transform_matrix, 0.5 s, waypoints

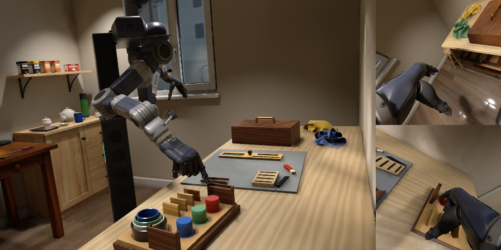R 47 -629 104, 15 13 -98, 61 -79 -1, 70, tips 15 -11 123, 15 105 124, 6 44 74, -10 40 66, -22 39 59. L 305 334 265, 0 0 -100, -97 -25 0, 96, tips 15 12 123, 21 -106 124, 4 -106 125, -13 -107 122, -28 -104 102. Base. Camera -220 -1501 432, 29 94 -18, 95 -31 -9
right matrix: 0.779 0.609 0.150 0.047 0.595 -0.793 0.127 -0.629 0.196 -0.010 -0.980 0.104; gripper: 0.070; thumb: 0.015 -0.011 0.123; index: 0.015 0.105 0.124; middle: 0.006 0.044 0.074; ring: -0.010 0.040 0.066; little: -0.022 0.039 0.059
left matrix: 0.248 -0.969 -0.001 0.305 -0.969 -0.248 0.001 0.334 -0.001 0.001 -1.000 0.265; gripper: 0.096; thumb: 0.015 0.012 0.123; index: 0.021 -0.106 0.124; middle: 0.004 -0.106 0.125; ring: -0.013 -0.107 0.122; little: -0.028 -0.104 0.102
base: 0.000 0.000 0.000

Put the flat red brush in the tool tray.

right matrix: 0.771 0.619 0.148 0.055 0.606 -0.785 0.126 -0.628 0.194 -0.008 -0.981 0.122; gripper: 0.061; thumb: 0.015 0.000 0.124; index: 0.015 0.098 0.125; middle: 0.006 0.043 0.074; little: -0.021 0.039 0.059
left matrix: 0.248 -0.969 -0.002 0.305 -0.969 -0.248 0.000 0.334 -0.001 0.002 -1.000 0.265
